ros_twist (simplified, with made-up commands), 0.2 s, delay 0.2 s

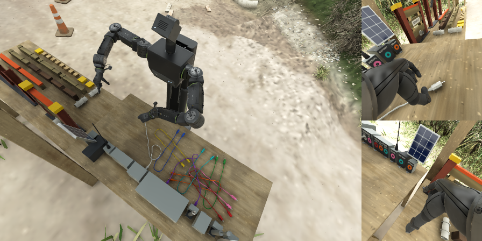R 393 -349 172, -2 26 -97, 100 9 0, 61, tips 13 -11 103, 13 89 104, 5 37 63, -8 34 56, -18 32 50. L 364 1 56, -23 -25 -94, -73 68 0, 16, tips 14 -19 90, 14 -59 91, 5 -36 62, -8 -33 55, -18 -32 50. Base. Camera 849 537 1182, -48 -23 -85, -56 83 9

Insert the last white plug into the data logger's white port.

right_twist: {linear: {x: 0.000, y: -0.002, z: -0.001}, angular: {x: 0.00, y: 0.00, z: 0.00}}
right_gripper: {position: 0.060}
right_thumb: {thumb_x: 0.000, thumb_y: 0.000, thumb_z: 0.000}
right_index: {index_x: 0.000, index_y: 0.000, index_z: 0.000}
right_middle: {middle_x: 0.000, middle_y: 0.000, middle_z: 0.000}
right_ring: {ring_x: 0.000, ring_y: 0.000, ring_z: 0.000}
right_little: {little_x: 0.000, little_y: 0.000, little_z: 0.000}
left_twist: {linear: {x: -0.009, y: -0.008, z: -0.068}, angular: {x: 0.02, y: 0.01, z: -0.03}}
left_gripper: {position: 0.015}
left_thumb: {thumb_x: 0.000, thumb_y: 0.000, thumb_z: 0.000}
left_index: {index_x: 0.000, index_y: 0.000, index_z: 0.000}
left_middle: {middle_x: 0.000, middle_y: 0.000, middle_z: 0.000}
left_ring: {ring_x: 0.000, ring_y: 0.000, ring_z: 0.000}
left_little: {little_x: 0.000, little_y: 0.000, little_z: 0.000}
cmd_vel: {linear: {x: 0.000, y: 0.000}, angular: {z: 0.00}}
